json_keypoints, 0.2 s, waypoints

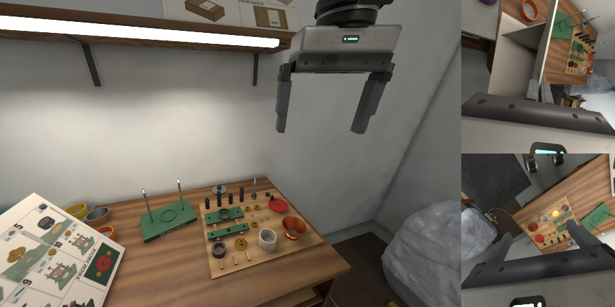R 384 -126 471, 0 0 -100, 0 100 0, 110. L 239 457 252, 53 -32 -79, 24 -83 50, 3. Base. Head 2 24. Camera 132 4 530, 91 4 -41, 4 -100 0
{"right": {"points": [383.9, -126.1, 590.7, 383.8, -190.9, 470.6, 384.1, -60.9, 470.8]}, "left": {"points": [175.8, 495.6, 346.2, 241.5, 447.5, 257.3, 236.1, 466.4, 246.0]}, "base": [0.0, 0.0, 0.000], "head": [0.043, 0.418]}

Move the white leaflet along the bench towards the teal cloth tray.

{"right": {"points": [383.8, -125.9, 590.8, 383.7, -190.7, 470.7, 384.0, -60.7, 470.9]}, "left": {"points": [180.8, 514.2, 347.5, 241.1, 459.1, 259.0, 238.4, 476.1, 248.9]}}
